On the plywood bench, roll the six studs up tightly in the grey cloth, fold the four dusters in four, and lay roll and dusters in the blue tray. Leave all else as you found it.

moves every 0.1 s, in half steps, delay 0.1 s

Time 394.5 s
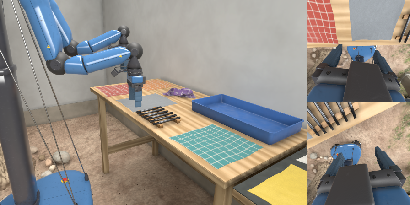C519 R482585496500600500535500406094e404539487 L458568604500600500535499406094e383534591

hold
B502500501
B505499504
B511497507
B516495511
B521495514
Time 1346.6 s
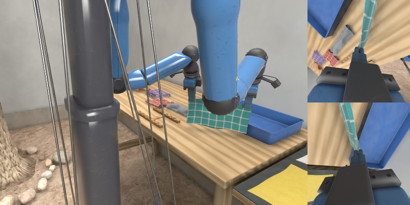C519 R606583481513594533537465586003e551548402 L549583504514594532463535414002e467553467

R498506496 L499506498
R498512496 L498510496
R498514495 L498514495
R497514493 L497514493
R497514493 L497514493
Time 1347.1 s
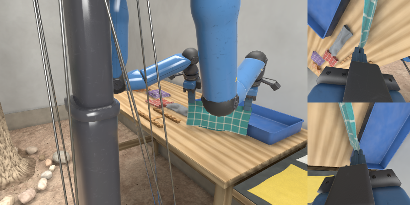C519 R606585480513594532537465586003e550549401 L549586503514594532463535414002e466553467

R496512491 L497512493
R496510491 L496512491
R496510491 L495510489
R495508489 L495508489
R494506485 L494506487
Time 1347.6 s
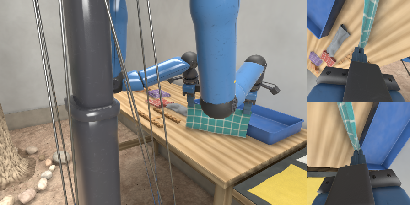C519 R605589478513594532537465586003e548550398 L548589501514594532463535414002e464553467

R495506483 L493506484
R495506483 L492506482
R492506482 L492504482
R492504482 L492504482
R492506482 L492506482
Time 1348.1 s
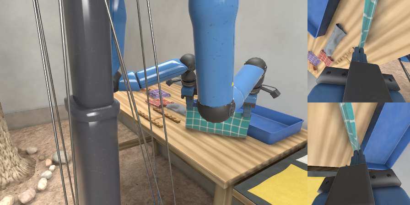C519 R603590473513594533537465586003e545551394 L546591496514594532463535414002e461552467

R494508481 L492508482
R494508481 L492508482
R492510482 L492508482
R492510482 L492510482
R492512482 L492514482
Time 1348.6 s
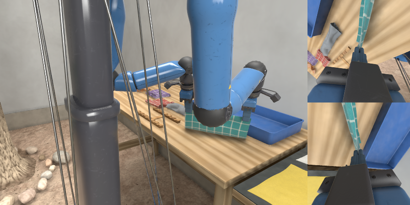C519 R601593468513594533537465586003e542552390 L544593491514594532463535414002e458552468

R492516482 L492516482
R492516482 L492516482
R491518480 L492518482499500498500
R493520479502500499500 L492520482
R493520479 L491520480
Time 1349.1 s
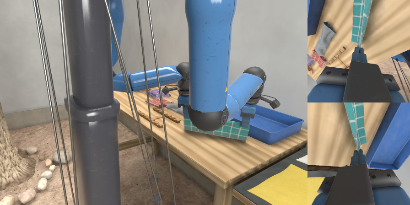C519 R598597463513594533537465586003e538553385 L542598486515594532464535414002e454551469

R491520480 L491520480
R492520482 L493522479502500499500
R492522482 L493522479
R491522480502500499500 L491522480
R491522480 L492522482
